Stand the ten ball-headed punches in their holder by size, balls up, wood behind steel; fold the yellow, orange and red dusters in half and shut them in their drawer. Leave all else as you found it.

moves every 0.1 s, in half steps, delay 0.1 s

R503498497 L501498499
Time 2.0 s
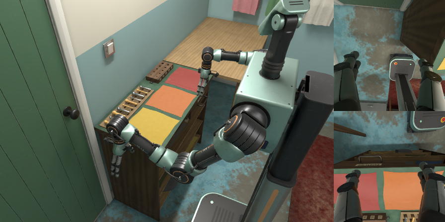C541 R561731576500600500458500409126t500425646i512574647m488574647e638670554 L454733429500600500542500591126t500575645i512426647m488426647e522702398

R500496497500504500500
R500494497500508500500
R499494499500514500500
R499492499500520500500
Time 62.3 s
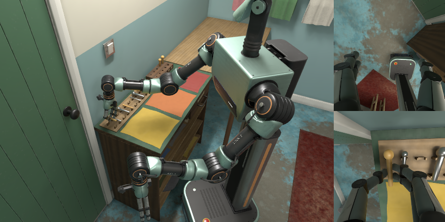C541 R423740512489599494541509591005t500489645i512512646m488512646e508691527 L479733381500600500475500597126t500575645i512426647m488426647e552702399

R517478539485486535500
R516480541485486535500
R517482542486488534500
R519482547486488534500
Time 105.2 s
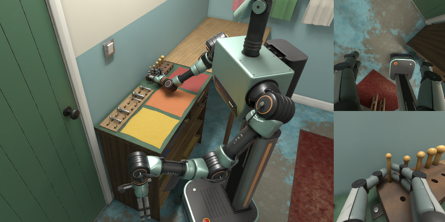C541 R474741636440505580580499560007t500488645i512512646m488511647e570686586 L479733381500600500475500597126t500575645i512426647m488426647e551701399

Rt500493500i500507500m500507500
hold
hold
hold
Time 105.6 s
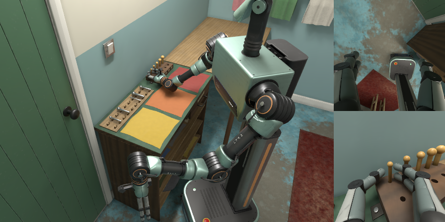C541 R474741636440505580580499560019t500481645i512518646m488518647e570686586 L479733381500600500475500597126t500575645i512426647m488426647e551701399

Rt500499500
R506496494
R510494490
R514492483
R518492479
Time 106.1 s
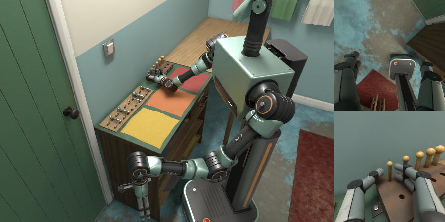C541 R475741635440505580580499560021t500480646i512519646m488519647e571686586 L479733381500600500475500597126t500575645i512426647m488426647e551701399

R520494477
R518494479
R515494482
R513494484
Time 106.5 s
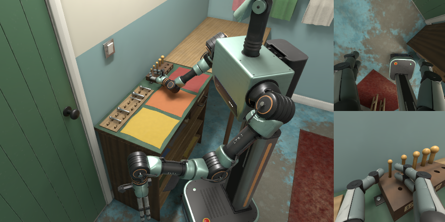C541 R479740631440505580580499560022t500480646i512519646m488519647e573685587 L479733381500600500475500597126t500575645i512426647m488426647e551701399

hold
hold
hold
R497494492499496501500t500497500i500503500m500503500
R491490483497490503500
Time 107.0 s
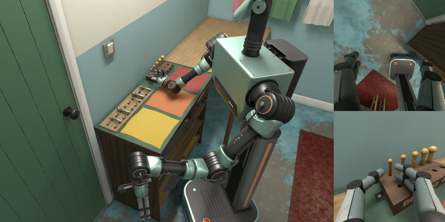C541 R479740630440505580580499560022t500480646i512519646m488519647e575684587 L479733381500600500475500597126t500575645i512426647m488426647e551701399

R484484473494482503500m500503500
R479480465494476503500
R471478452492470503500
R466478444489466503500
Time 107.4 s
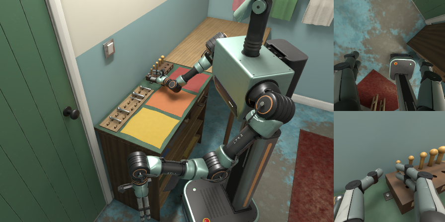C541 R477738626433506574574502567027t500477646i512521647m488522647e575681590 L479733381500600500475500597126t500575645i512426647m488426647e551701399

R461478439487462501500
R463478438486462500500
R463480435487462499500
R461482431487460499500
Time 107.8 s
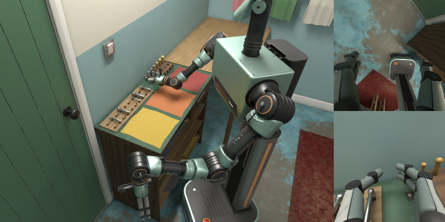C541 R468734613415511552553510584028t500477646i512522647m488522647e573672595 L479733381500600500475500597126t500575645i512426647m488426647e551701399

R461484431486462497500
R463486432486464494500
R463488430486462492500
R466492432487464490500
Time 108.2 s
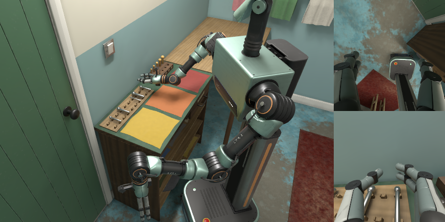C541 R459731598405516527529518594028t500477646i512522647m488522647e568665599 L479733381500600500475500597126t500575645i512426647m488426647e551701399

R467494431486464489500
R467494431484464487500
R468494429486466483500
R468494432487468482500
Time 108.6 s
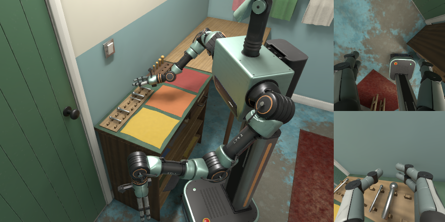C541 R451730583403525500507527596028t500477646i512522647m488522647e561659601 L479733381500600500475500597126t500575645i512426647m488426647e551701399

R470494434489470477500
R473494439490472473500
R476494445493476470500
R480496452494480469500
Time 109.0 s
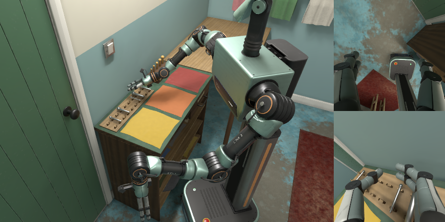C541 R444730569411539477491536593028t500477646i512522647m488522647e555656602 L479733381500600500475500597126t500575645i512426647m488426647e551701399

R488494463496486476500
R497494480498492484500
R500496492501498490500
R500498497501500490500e496502499 Le497500500
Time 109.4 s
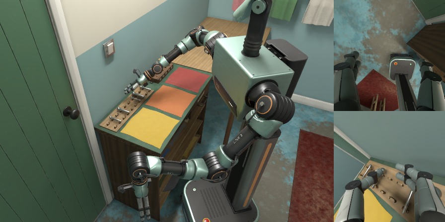C541 R441730562421552466488541591028t500477646i512522647m488522647e551656601 L479733381500600500475500597126t500575645i512426647m488426647e551701399

R500496494501500490500
R499494493503500491500
R501496493503500491500
R500496492501500490500
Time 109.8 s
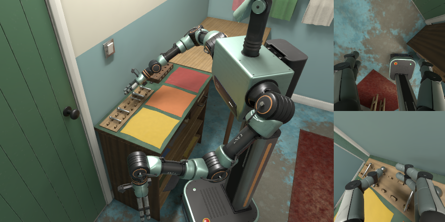C541 R440730561426557466490541591028t500477646i512522647m488522647e550656601 L479733381500600500475500597126t500575645i512426647m488426647e551701399

R503496491503498483500
R504496493505500472500
R510494499508504463500
R516496504511506460500
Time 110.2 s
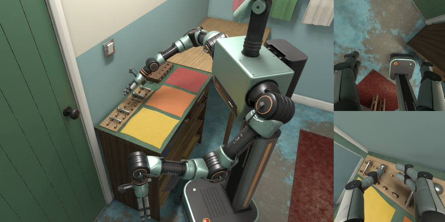C541 R440731560433567467494540592028t500477646i512522647m488522647e548657601 L479733381500600500475500597126t500575645i512426647m488426647e551701399

R520502511513508465500
R523506517513512465500
R526508522513514465500
R527510527513514465500
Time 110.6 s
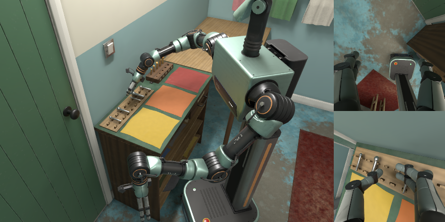C541 R444732562452584476510532594028t500477646i512522647m488522647e546661599 L479733381500600500475500597126t500575645i512426647m488426647e551701399

R528514531514516466500
R527516532514518466500
R530518535514518466500
R530520535514518466500
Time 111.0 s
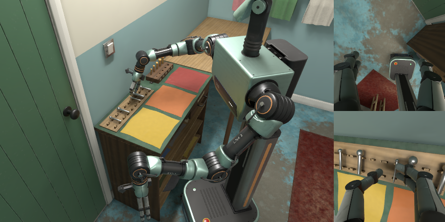C541 R449735569472595488527520594028t500477646i512522647m488522647e543670594 L479733381500600500475500597126t500575645i512426647m488426647e551701399

R527518532511516469500
R521514527510514473500
R517510520508512480500
R514506514506508486500
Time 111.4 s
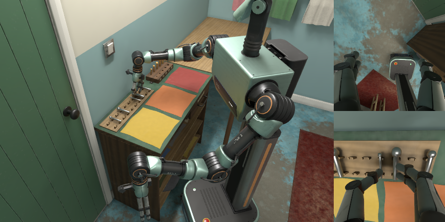C541 R454739575491600496539507592028t500477646i512522647m488522647e538678587 L479733381500600500475500597126t500575645i512426647m488426647e551701399

R511502508504504493500
R507500504503502497500
hold
hold
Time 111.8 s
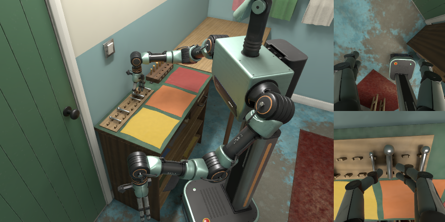C541 R457741578500600500544500590028t500477646i512522647m488522647e537680585 L479733381500600500475500597126t500575645i512426647m488426647e551701399

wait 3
R503496497
hold
hold
R503502500
R503506500
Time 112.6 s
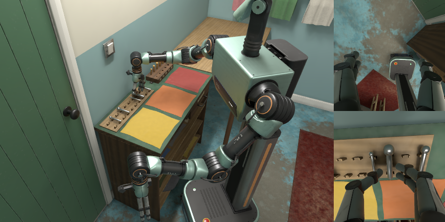C541 R457741578500600500544500590028t500477646i512522647m488522647e537680585 L479733381500600500475500597126t500575645i512426647m488426647e551701399

R501512499
R501518499
R503522497
R503522497
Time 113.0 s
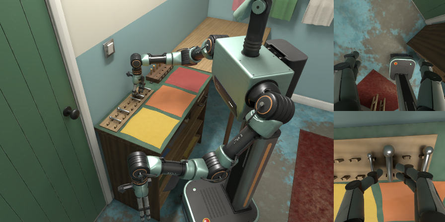C541 R457745578500600500544500590028t500477646i512522647m488522647e536682583 L479733381500600500475500597126t500575645i512426647m488426647e551701399

R501518499
R501514499
R501508499
hold
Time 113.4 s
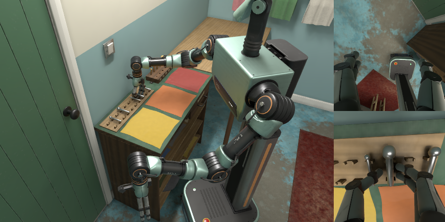C541 R457749578500600500544500590028t500477646i512522647m488522647e536684581 L479733381500600500475500597126t500575645i512426647m488426647e551701399

hold
Rt500501500i500499500m500499500
Rt500505500i500495500m500495500
hold
Rt500505500i500495500m500495500
Rt500505500i500495500m500495500
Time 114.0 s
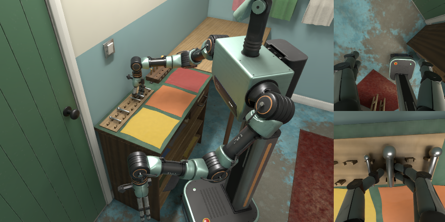C541 R457749578500600500544500590021t500481646i512518647m488519647e536685581 L479733381500600500475500597126t500575645i512426647m488426647e551701399

Rt500505500i500495500m500495500
Rt500505500i500500499m500498500
Rt500501499i500499499
Rt500511495i500490496m500490496
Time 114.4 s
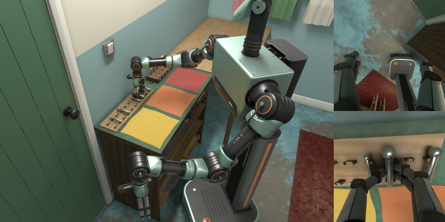C541 R457749578500600500544500590013t500485646i512516647m488516647e536685581 L479733381500600500475500597126t500575645i512426647m488426647e551701399

Rt500521489i500481493m500481492
Rt500527485i500476490m500476489
hold
hold
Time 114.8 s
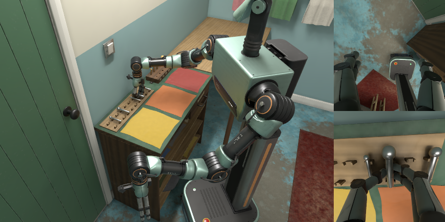C541 R457749578500600500544500590009t500487645i512514646m488514646e536685581 L479733381500600500475500597126t500575645i512426647m488426647e551701399

R503490497
R503482497
R503472500
R501466499
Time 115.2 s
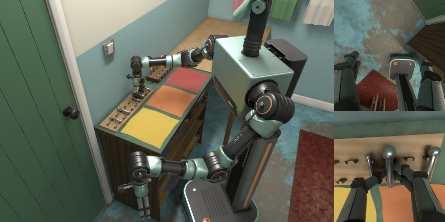C541 R457747577500600500544500590009t500488644i512514646m488514646e536684581 L479733381500600500475500597126t500575645i512426647m488426647e551701399

R497464489496498507500
R491462477490494516500
R487466468486490526500
R481470459483488531500
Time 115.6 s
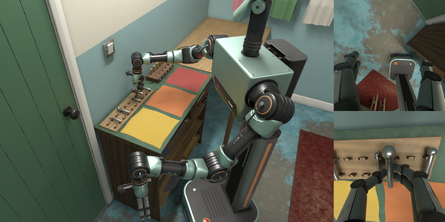C541 R455741575493600496542507591009t500488644i512514646m488514646e538680586 L479733381500600500475500597126t500575645i512426647m488426647e551701399

R479474453482488533500
R480476455482488533500
R480476455480490534500
R481478456480490534500
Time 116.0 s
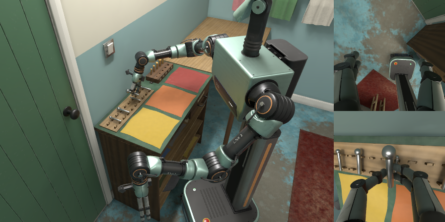C541 R449736566471594483530526592009t500488644i512514647m488514646e543672593 L479733381500600500475500597126t500575645i512426647m488426647e551701399

R484480462482490535500
R486482466483492537500
R487484470483494537500
R490486476483496537500
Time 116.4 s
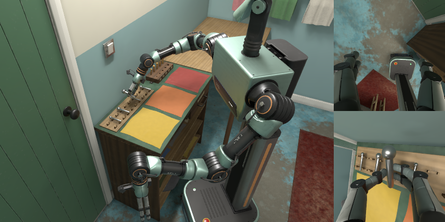C541 R445733558451582470516543589009t500488644i512514647m488514646e546663598 L479733381500600500475500597126t500575645i512426647m488426647e551701399

R494490486485496538500
R497492494487500538500
R501492504492504540500
R506492511493506538500
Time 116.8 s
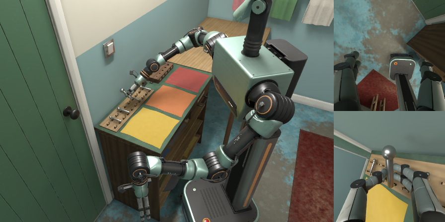C541 R443731555432563462503553585009t500488644i512514647m488514646e549657601 L479733381500600500475500597126t500575645i512426647m488426647e551701399

R510492515496506530500
R510494518499506521500
R510494518502508518500
R510496518503508517500
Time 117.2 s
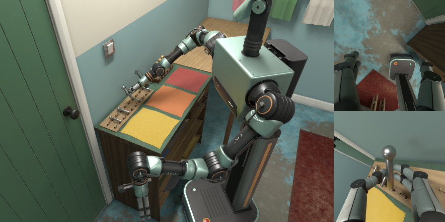C541 R444730559420548464495555583009t500488644i512514647m488514646e552656602 L479733381500600500475500597126t500575645i512426647m488426647e551701399

R513494527503510520500
R523494545504514524500
R531494565507520530500
R537494576510524530500
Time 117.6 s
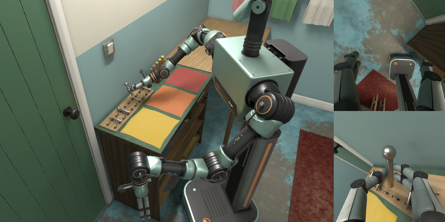C541 R447730567411536473495552585009t500488644i512514647m488514646e554655602 L479733381500600500475500597126t500575645i512426647m488426647e551701399

R542494583513528527500
R547494589516530524500t500525486i500477488
R549494593517530520500
R553496597517530517500
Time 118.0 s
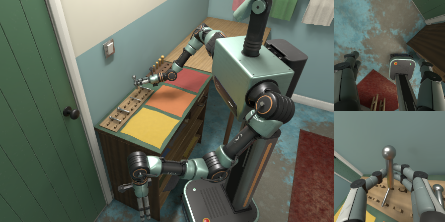C541 R455729585402521494503543590009t500488644i512514646m488514646e558654603 L479733381500600500475500597126t500575645i512426647m488426647e551701399

R553496597517532514500
R554496596517532511500
R554496596518532510500
R556496597518532507500
